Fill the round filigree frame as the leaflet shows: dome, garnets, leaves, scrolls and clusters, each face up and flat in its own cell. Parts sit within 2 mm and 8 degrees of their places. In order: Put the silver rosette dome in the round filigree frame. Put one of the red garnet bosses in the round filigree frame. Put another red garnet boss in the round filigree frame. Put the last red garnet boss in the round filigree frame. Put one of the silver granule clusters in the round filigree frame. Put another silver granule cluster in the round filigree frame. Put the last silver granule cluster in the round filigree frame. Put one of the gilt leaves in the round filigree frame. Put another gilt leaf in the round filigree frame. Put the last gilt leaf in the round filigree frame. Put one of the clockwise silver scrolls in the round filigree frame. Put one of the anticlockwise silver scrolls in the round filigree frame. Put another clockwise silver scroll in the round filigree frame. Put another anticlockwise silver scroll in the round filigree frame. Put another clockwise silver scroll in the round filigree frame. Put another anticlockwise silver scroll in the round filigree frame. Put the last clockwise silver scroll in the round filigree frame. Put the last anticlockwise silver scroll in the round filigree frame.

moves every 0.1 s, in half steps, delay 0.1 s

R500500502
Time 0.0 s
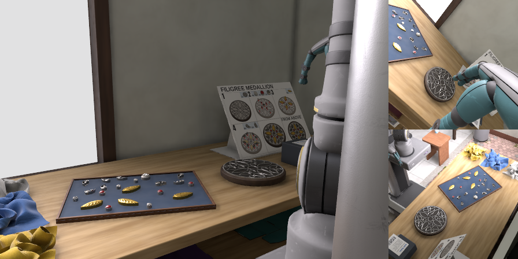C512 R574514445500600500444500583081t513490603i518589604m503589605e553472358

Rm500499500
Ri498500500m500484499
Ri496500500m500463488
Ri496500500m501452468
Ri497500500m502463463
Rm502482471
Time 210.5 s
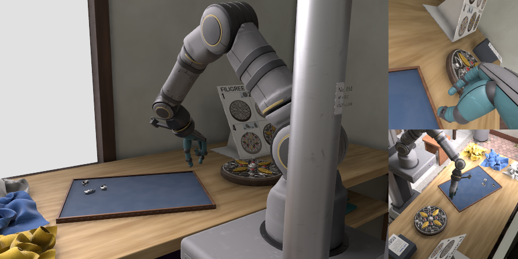C512 R501576491502600503573497568014t513521605i513558605m505537562e518487415

R374498460499446502500
R372500459499446502500e484504485
R373500458499446502500
R374500458500446500500
R374498460500446500500
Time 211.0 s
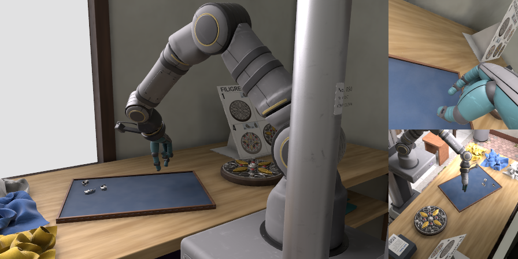C512 R476576483501600503545497589014t513521605i513558605m505537562e514488411

R374498460500446500500
R374500460497446501500
R374500460497446501500
R374500460499446502500
R374502460499448502500
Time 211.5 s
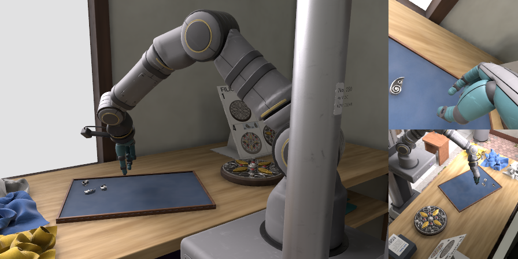C512 R452576476500600502512498599014t513521605i513558605m505537562e509491410

R380510461499448502500
R391520465499452502500
R416534473500458500500
R442544483500466500500
R470542490500476500500
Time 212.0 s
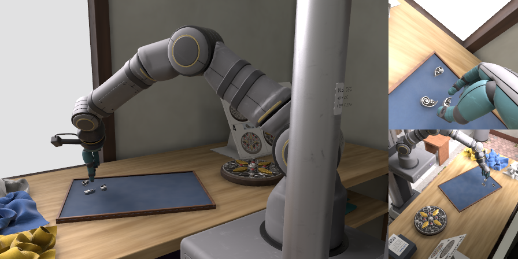C512 R431580469500600502480498598014t513521605i513558605m505537562e503498411

R486534497
R496520500
hold
hold
hold
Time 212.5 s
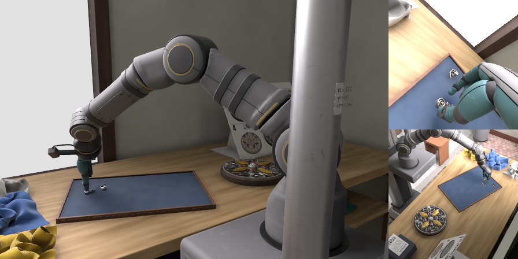C512 R428585468500600502472498596014t513521605i513558605m505537562e501501412

R502500501
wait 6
R504506501
R506514502499502502500
R506522502
R505522504
R503516503
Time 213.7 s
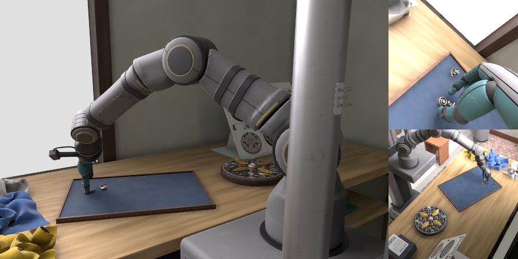C512 R429587468499600502473498596014t513521605i513558605m505537562e500502412

R503508503502500501500
hold
hold
hold
hold
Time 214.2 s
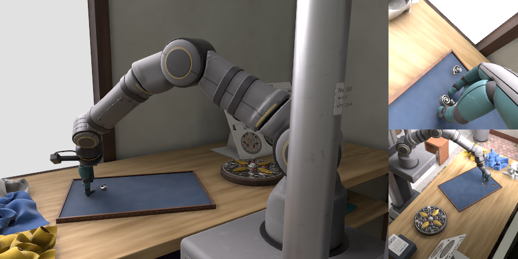C512 R429589468499600502473497596014t513521605i513558605m505537562e500503412

Rt500506500i500495500
hold
Ri500494500
Rt500503499i500497499
Rt500504499i500496499m500500499
Rt500505499m500500498
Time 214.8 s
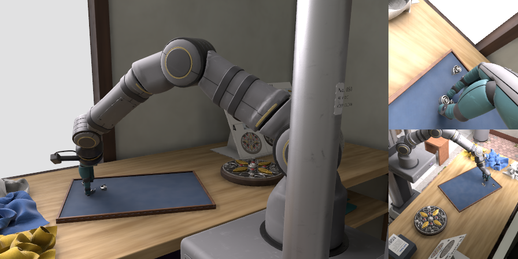C512 R429589468499600502473497596008t513525605i513553605m505537562e500503412

R502496501
R502488501m500500498
R504472501500498500500
R509450506500492500500t500503499
R527438513500484500500
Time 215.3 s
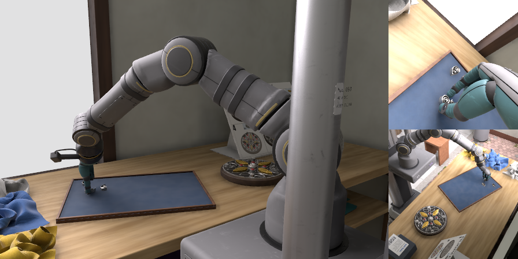C512 R429587468499600502473497596006t513526605i513553605m506537559e500502412

R557434529500476500500
R589446542500470500500
R614462554500466500500
R629480560500464500500
R636492563498462499500
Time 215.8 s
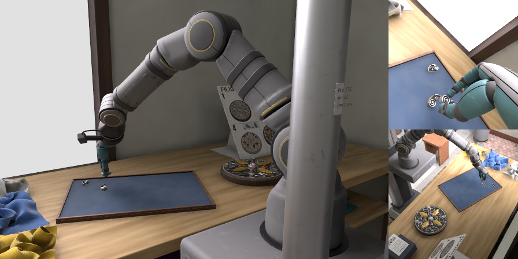C512 R442577475498600503457497590006t513526604i513552605m506537559e511491413

R638498564498462499500
R637500566498462499500
R637500566499462502500
R637500566500462500500
R637498566499462502500e675532574
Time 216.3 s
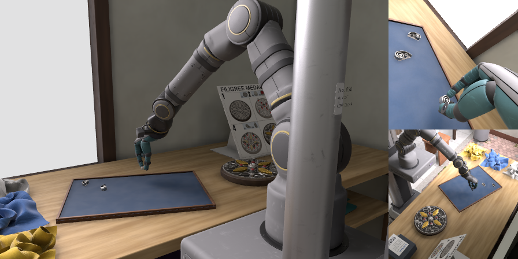C512 R468577486498600501436498577006t513526604i513552605m506537559e531485422

R637496566499462502500e685554570
R639494568499462502500e688574558
R640490571501462503500
R642490570501462503500
R642492570501462503500
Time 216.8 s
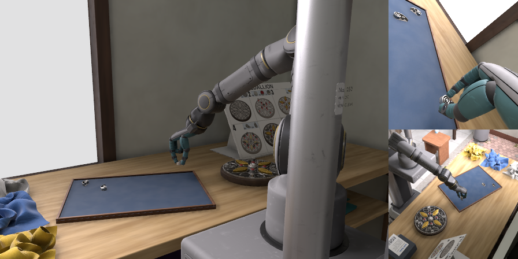C512 R493577498498600500419498559006t513526604i513552605m506537559e563494435

R641496567501462503500
R639500567499462502500
R636502563500462500500
R631506561500464500500
R615512552500468500500
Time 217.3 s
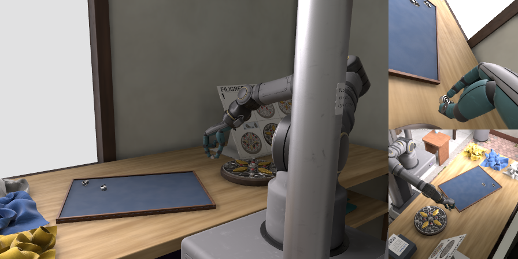C512 R519576511497600500407497537006t513526604i513552605m506537559e584512438

R592524543500472500500
R563530530500480500500
R536530517
R516524509
R506514502501498498500
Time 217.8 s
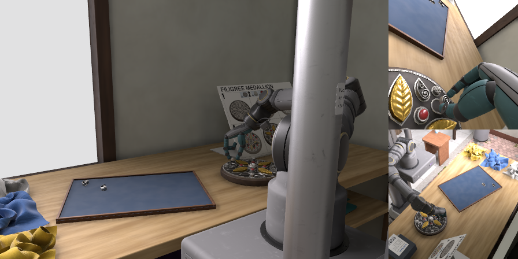C512 R534581518497600500403497523006t513526604i513552605m506537559e585524441

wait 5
R497498501
hold
hold
R498500499
hold
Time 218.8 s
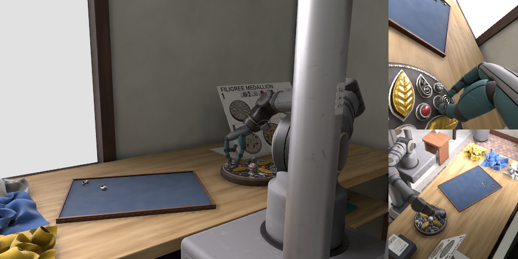C512 R534582518497600500403497522006t513526604i513552605m506537559e585524441

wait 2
R500500500500498500500
R500502500501494503500
R499506497501488503500
R500512496503484503500
R499514497
R501516498
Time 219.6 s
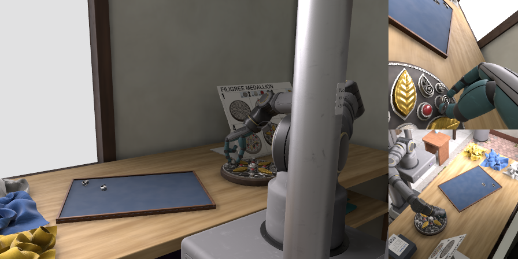C512 R534583518496600500402496518006t513526604i513552605m506537559e584526442

hold
R500508500500498500500
hold
hold
hold
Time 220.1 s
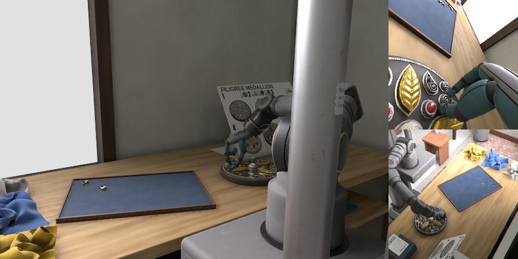C512 R534585518496600501401495514006t513526604i513553605m506537559e584527442

Rt500502500
Rt500501500i500499500
Rt500499500i500501500
Rt500499500i500502500
Rt500498500i500502500
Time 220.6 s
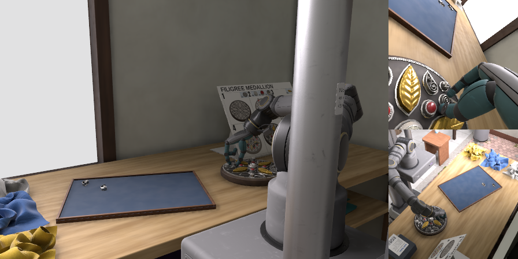C512 R534585518496600501401495514007t513526605i513553606m506537559e584527442

Rt500497500i500503500
Rt500496500i500503500
Rt500495500
hold
Rt500496500
R500498500
R500492500e503502499
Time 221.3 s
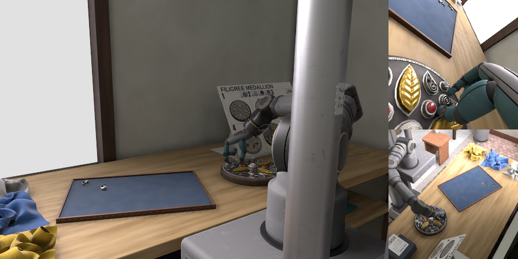C512 R534585518496600501401495514013t513522604i513557605m506537559e584527442

R498482499e503498497
R489466496500496500500
R472454489503492499500t500501500m500500501
R441454474503484499500m500500502
R412464461504480500500
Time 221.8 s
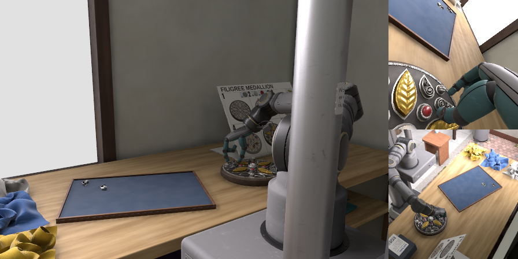C512 R533581517496600501401495513015t513519604i513557605m506537559e584526442

R386478450504476500500
R372488444504474500500m500500501
R367494440504472500500m500500501e465490516
R363498439504472500500
R363500439504472500500
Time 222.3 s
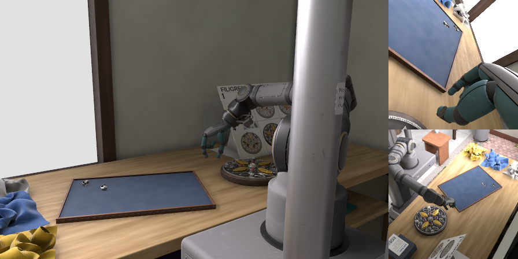C512 R514576509496600504400496498014t513520604i513557606m506537561e580521443

R363500439504472500500
R363500439506472500500
R363500439506472502500
R363498439506472502500
R363498439504474501500e416508520
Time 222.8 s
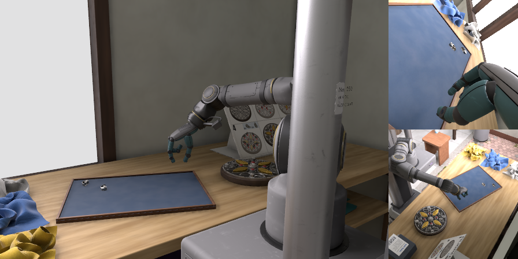C512 R488576497496600506402497479014t513520604i513557606m506537562e569520448

R363498439504474501500e411512518
R363500439506472502500
R363500439506472502500
R365502439506472502500
R369508441506474502500
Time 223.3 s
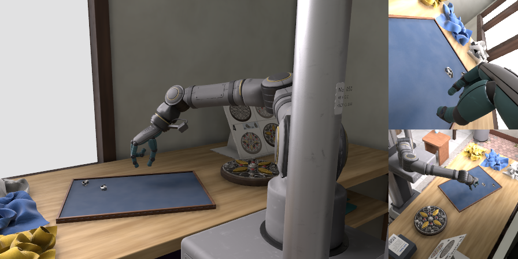C512 R462576486493599508408497462014t513520604i513557606m506537562e552522451

R380518445506476502500
R406534456506478502500
R435546470504482501500
R464544483
R483536493
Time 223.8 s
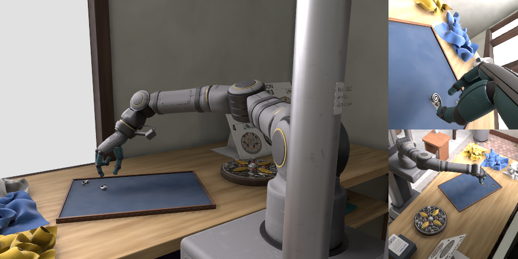C512 R440580477491599510415498448014t513520604i513557606m506537562e533526450

hold
R500510500
hold
hold
hold
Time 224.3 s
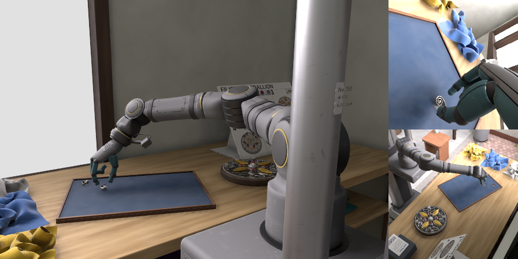C512 R438585476491599510416498446014t513520604i513557606m506537562e530529449

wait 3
R502498501
hold
hold
R502506501
R502516501
R502522501
R500522500
R500516500500502500500
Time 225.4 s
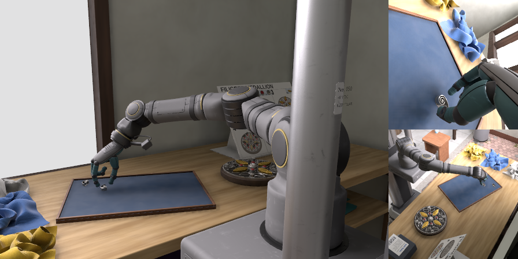C512 R438587476491599510416498446014t513520604i513557606m506537562e531530449

hold
hold
hold
hold
Rt500504500i500494500
hold
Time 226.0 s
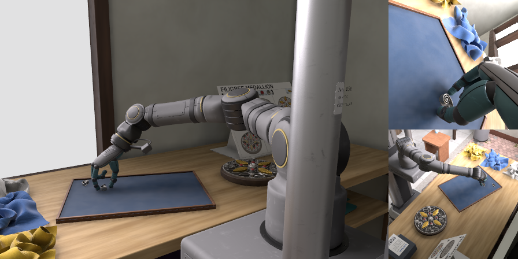C512 R438589476491599510415498447014t513521604i513557606m506537562e530531450

Rt500504500i500494500
Rt500504500
Rt500504500i500498500
Rt500501500i500497499
Ri501495499m500500499
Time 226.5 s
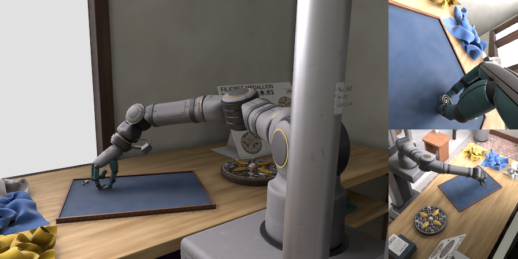C512 R438589476491599510415498447007t513524605i513552606m506537562e530531450

Rt500503499i501494498m500500498
R502496501i501495499
R502488501
R502474501500504500500m500500499e511490500
R504462500500512500500
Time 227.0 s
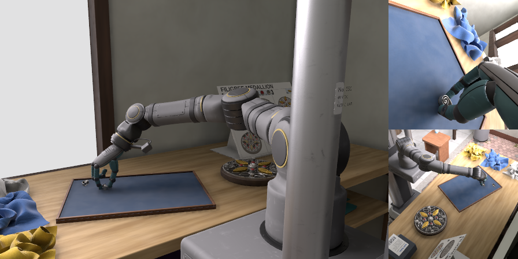C512 R438588476491599510415498447007t513524604i513550606m506537560e531530450

R514452501500524500500
R528444505500534500500
R548446509500544500500
R566456512500548500500
R581470513500552500500
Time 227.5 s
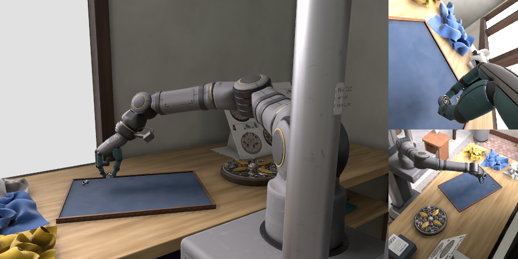C512 R443579477493599512407498463007t513524604i513550606m506537560e537523450

R587484513499552502500
R592494513499554502500
R594498514497554501500
R595500515498554499500
R595500516498554499500e541420445
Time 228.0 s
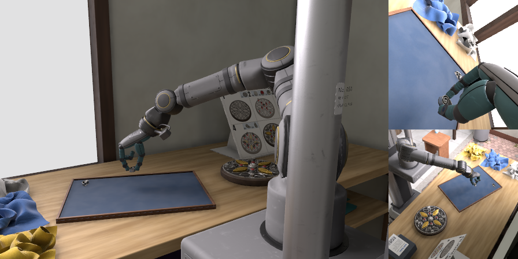C512 R459576479497599514400497497007t513524604i513550606m506537559e553507446

R593500516500554500500t501504499i500497499e528420440
R593500516500554500500e515422435
R593500516500554500500e502424430
R593498516498554499500
R593500516498554499500
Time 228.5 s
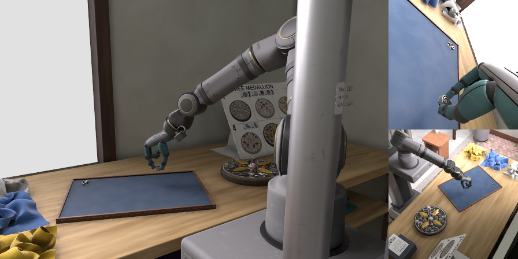C512 R477576482501599514405497532007t513524604i513550606m506537559e559492434

R592498517499554497500
R594500518501554498500
R594498518501554498500
R594498518500554500500
R592498517500554500500
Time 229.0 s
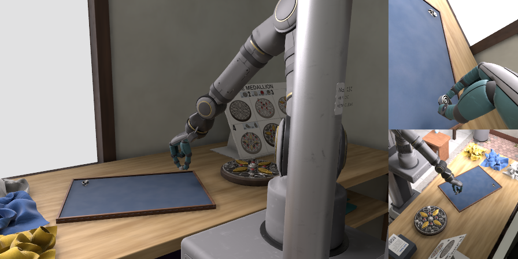C512 R494577485507599512422498563007t513524604i513550606m506537559e554481421

R592498517500556500500
R592496517500556500500
R592494517500556500500
R594494518500554500500
R594496518501554498500
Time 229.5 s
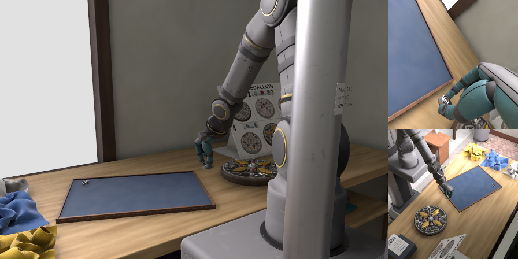C512 R512577488510599508449498586007t513524604i513550606m506537559e545476411

R596496519501554498500
R596496519501554498500
R595496521501554498500
R596498519501556498500
R595498521501556498500
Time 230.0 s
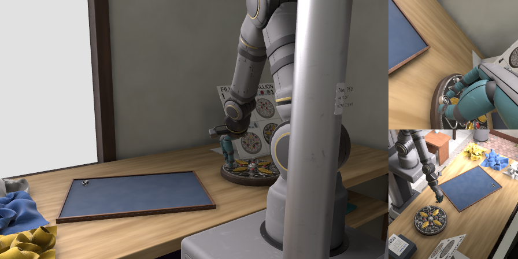C512 R529576491512599504482498598007t513524604i513550606m506537559e538476407

R593502520501554498500
R589506519501552498500
R578514516501546498500
R562520512501540498500
R542524508500530500500
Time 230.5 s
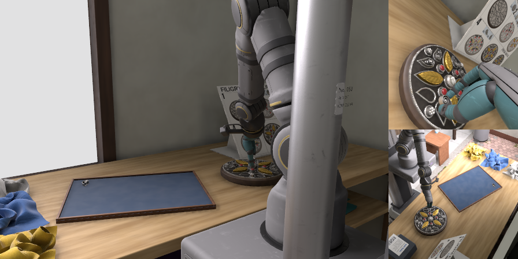C512 R546577494513599500516498599007t513524604i513550606m506537559e531478409

R524524505
R512520503
R504514501
hold
R500502500501500498500
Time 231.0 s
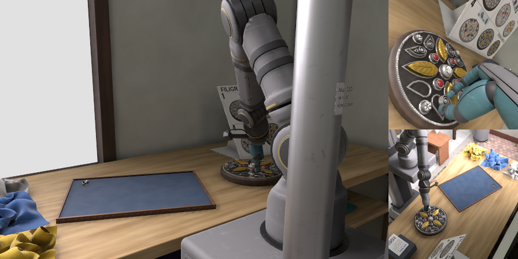C512 R550581495513599499526498597007t513524604i513550606m506537559e527482413

hold
R500500500
hold
hold
R501502503500502500500
R501502503498506499500
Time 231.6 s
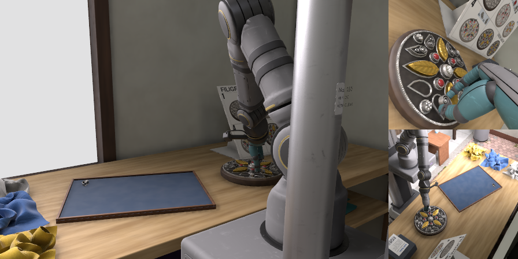C512 R550582494514599499526497597007t513524604i513550606m506537559e526482413

R500508504496510499500
R500514504496514499500
R500518504
R499518504
hold
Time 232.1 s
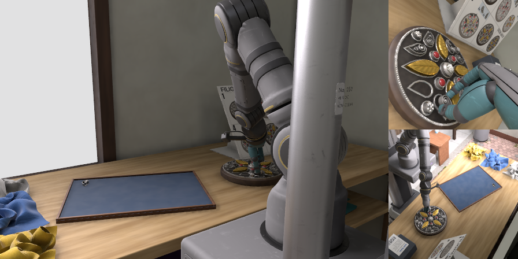C512 R550583495514599497531498595007t513524604i513550606m506537559e524484415

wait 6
R500502500
hold
hold
hold
Rt500502500i500498500
Rt500499500i500499500
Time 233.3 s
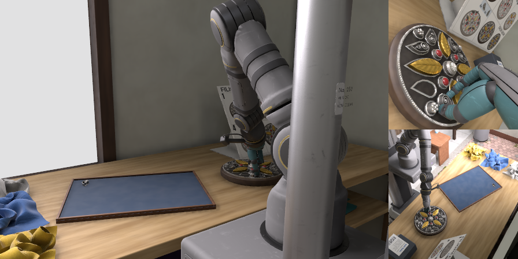C512 R550585495514599497532498595007t513524604i513550606m506537559e522485416

Ri500501500
Rt500498500i500502500
Rt500498500i500503500
Rt500497500
Ri499503500
Ri499503500
Rt501498500
Ri500502500
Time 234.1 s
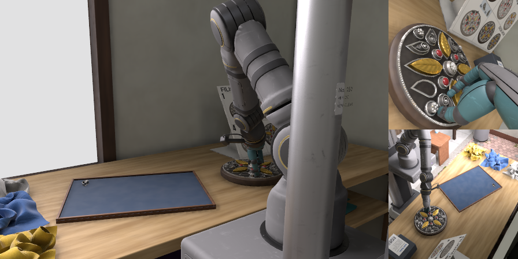C512 R550585495514599497532499595012t513521604i513554606m506537559e522485416

R502496501t501498500i500502500
R502488501
R494474500500496500500
R481458499500490500500t500502500i500502500
R453454498500480500500t500503500i500501500m500500502
R422458497500470500500t499503500
